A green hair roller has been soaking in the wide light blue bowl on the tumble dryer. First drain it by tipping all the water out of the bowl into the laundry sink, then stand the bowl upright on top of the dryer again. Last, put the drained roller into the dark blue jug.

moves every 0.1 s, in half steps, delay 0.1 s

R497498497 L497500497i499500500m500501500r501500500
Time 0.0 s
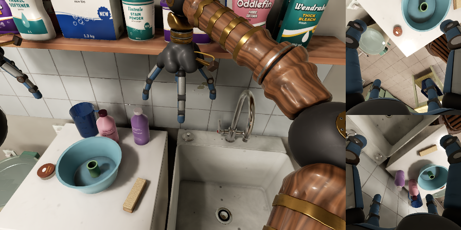C541 R506593383500600500400500497195t500390679i609500679m500609679r391500679e556550295 L365592381500600500600500503195t500610679i610500679m500390679r390500679e424549299

R495502495t500506500i494500500m500494500r506500500 L501502496t500494500i494500500m500506500r506500500
R490506489t500512500i489500500m500489500r511500500 L506508493t500488500i488500500m500512500r512500500
R485514486i489500500m500489500r511500500 L510516492500498500500t500489500i488500500m500512500r512500500
R480520483500502500500t500509500i489500500m500489500r511500500 L516524492t500491500i489500500m500511500r511500500
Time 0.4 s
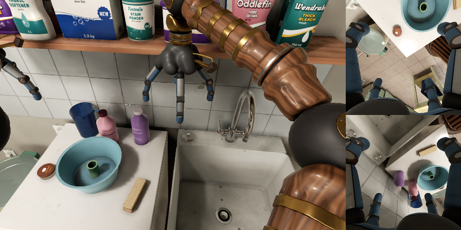C541 R505595382500600500400500497179t500401679i599500679m500599679r401500679e557551295 L366595380500600500600500503178t500599679i599500679m500401679r401500679e426551298

R476526482500504502500t500506500i489500500m500489500r511500500 L523532491500498500500t500494500i489500500m500511500r511500500
R470532480499508504500t500505500i489500500m500489500r511500500 L527538490500496500500t500495500i489500500m500511500r511500500
R466538479499510506500t500505500i489500500m500489500r511500500e502520507 L529542491500494500500t500495500i489500500m500511500r511500500e526524494
R460542478499512506500t500507500i489500500m500489500r511500500e502522509 L533548492500494500500t500493500i489500500m500511500r511500500e527524492
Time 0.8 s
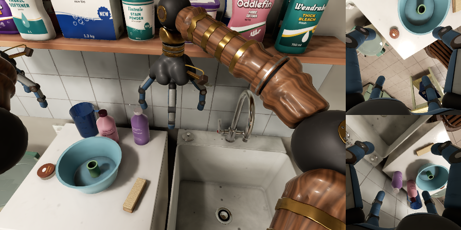C541 R500602379498600499400498502161t500407679i588500679m500588679r412500679e559553295 L372602379500600500600500506161t500593679i588500679m500412679r412500679e431554297

R458546479496512507500t500508500i489500500m500489500r511500500e501528513 L535550492500494500500t500492500i489500500m500511500r511500500e528530495
R457548483496514507500t500508500i489500500m500489500r511500500 L537550493500494500500t500491500i489500500m500512500r512500500e528534497
R456548487498514508500t500508500i489500500m500489500r511500500 L536552495498494501500t500491500i488500500m500512500r512500500e526536494
R456548487498514508500t500509500i489500500m500489500r511500500 L534552496498494501500t500491500i488500500m500512500r512500500e521536497
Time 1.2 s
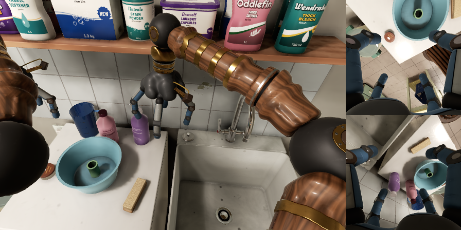C541 R491613375493600498401494512139t500416679i576500679m500576679r424500679e560558296 L380613378500600499599500511138t500583679i575500679m500425679r425500679e439560294

R457548491496516507500t500509500i488500500m500488500r512500500 L535552498500494500500t500491500i488500500m500512500r512500500e519532497
R458548496496516509500t500509500i489500500m500489500r511500500 L533552498500492500500t500491500i495500500m500505500r505500500
R457548498496516509500t500509500i495500500m500495500r505500500 L533554498500492500500t500491500i495500500m500505500r505500500
R459548500498516508500t500511500i496500500m500496500r504500500 L533554500500492500500t500489500i496500500m500504500r504500500
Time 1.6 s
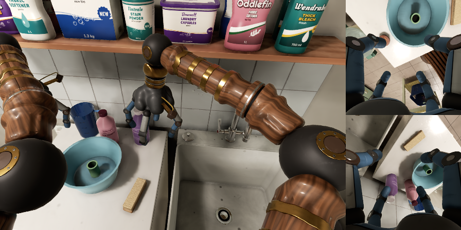C541 R481624375487599496404488525115t500427679i563500679m500563679r437500679e560564299 L388625378499600498599501516116t500572679i564500679m500437679r437500679e445566292

R458550502498516508500t500512500e490534516 L531554499500494500500t500498500i498500500m500502500r502500500
R460550503496516509500t500503500i492500499m500492499r508500499e485534519 L531554499500494498500t500494499i488500498m500512498r512500498
R460548505496516509500t500509498i482500496m500482496r518500496 L529556499502492499500t500497500i498500500m500501500r501500500e511530499
R461550509496516507500t500503499i496500499m500496499r504500499 L527556498502492500500t500495500e511532499
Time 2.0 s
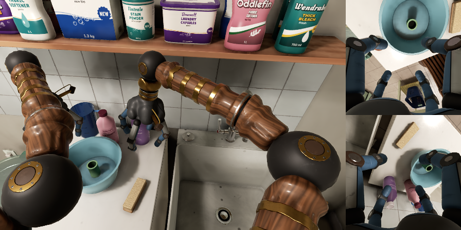C541 R471637376479598495409483538097t500438679i555500678m500555678r445500678e557573303 L397640378500600498597501523099t500563679i556500678m500445678r445500678e450576289

R461550509496516507500t500502500i505500501m500505501r495500501 L527556498500494500500t500497500i499500500m500501500r501500500e508536500
R463550509498516508500i510500502m500510502r490500502 L525556500500494498500t500497500i502500500m500498500r498500500e506534499
R464552512498516508500 L522558501502494499500e506536499
R466552514496516507500 L522558501502494500500t500499500e507536498
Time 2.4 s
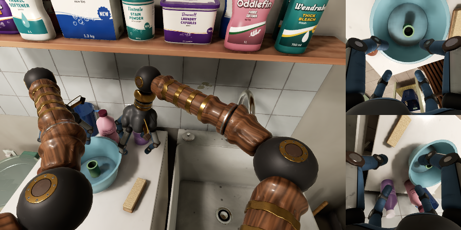C541 R463649379473596495416479550098t500440679i558500679m500558679r442500679e554581307 L403653379500600499596501528098t500560679i558500679m500442679r442500679e453583287

R466552512497514505500 L520560501502494500500e504536499
R464552512499512506500 L518560502502494499500e499538506
R468548513499512506500 L516554504500494498500e494534509
R472544512499512504500 L513550505
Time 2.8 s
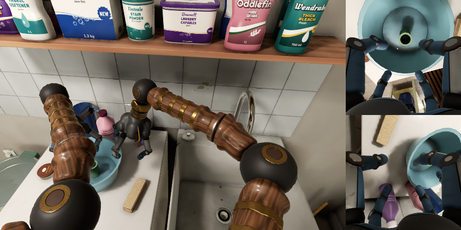C541 R456659383469595495422477558099t500440679i559500679m500559679r441500679e550587309 L407665380500600499595501532099t500559679i559500679m500441679r441500679e455588287

R475536510499510504500 L509544504502498500500
R477526509499506504500 L505534505
R482520508 L505526505
R484512506502502500500 L503518503
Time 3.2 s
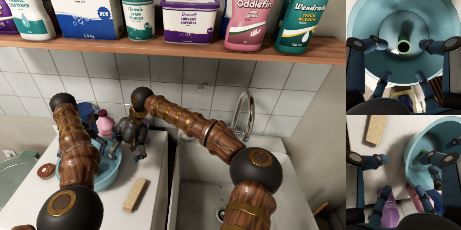C541 R451667385466594496426476563099t500440679i559500679m500559679r441500679e547594311 L410674382500600499594501533099t500559679i559500679m500441679r441500679e455594287

R489506501 L502510500
hold
R499498498500500500500
hold
